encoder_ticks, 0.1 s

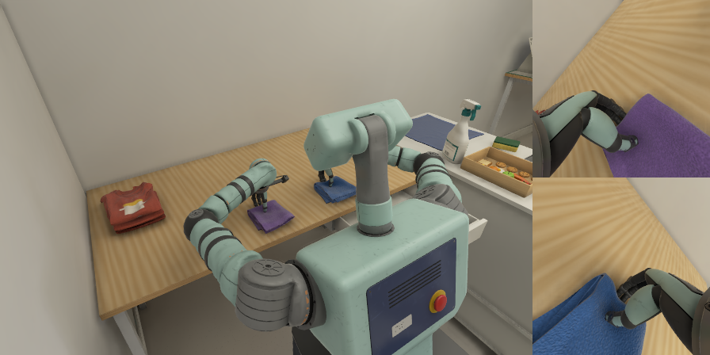R joints 66 69 -44 94 92 -89 64, 607 -314 802, -23 0 -97, 97 -1 -23, 26, tips 13 19 104, 18 58 105, 4 57 105. L joints 91 28 -65 79 85 -98 99, 612 -14 802, -20 -3 -98, -98 1 20, 29, tips 12 -16 104, 18 -58 105, 3 -58 105. Torso joints 131. Base. Camera -197 389 1523, 74 -39 -55, -49 -87 -4
2795,2832,1549,3112,3090,1039,2778,26,13,19,104,18,58,105,4,57,105,3089,2372,1310,2950,3013,928,3179,29,12,-16,104,18,-58,105,3,-58,105,131,0,0,2048

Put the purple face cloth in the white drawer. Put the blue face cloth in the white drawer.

2792,2838,1550,3122,3092,1039,2783,19,13,23,104,18,54,105,4,52,105,3089,2374,1309,2959,3015,924,3187,21,12,-21,104,18,-54,105,3,-53,105,131,0,0,2048
